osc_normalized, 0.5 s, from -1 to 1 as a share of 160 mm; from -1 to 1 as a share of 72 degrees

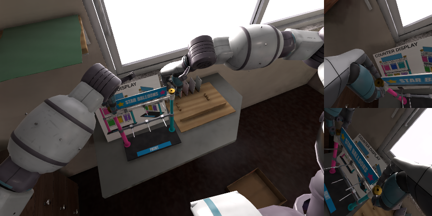R 655 151 344, 1 -2 -100, 81 59 -1, 16, tips 20 32 153, 23 82 155, 9 54 89. L 616 432 347, 1 -1 -100, -83 -55 0, 15, tips 22 -31 153, 23 -81 155, 9 -54 87. Base. Camera 132 279 865, 63 -9 -77, -21 -98 -5

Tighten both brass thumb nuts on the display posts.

[-0.002, 0.006, 0.004, 0.003, 0.002, 0.213, 0.78, 0.009, 0.020, 0.005, 0.000, 0.003, 0.001, -0.006, 0.000, 0.024, -0.007, -0.005, 0.006, -0.003, 0.000, 0.218, 0.82, -0.005, -0.033, 0.005, 0.000, 0.022, 0.000, 0.000, -0.006, 0.038, 0.000, 0.000, 0.000]
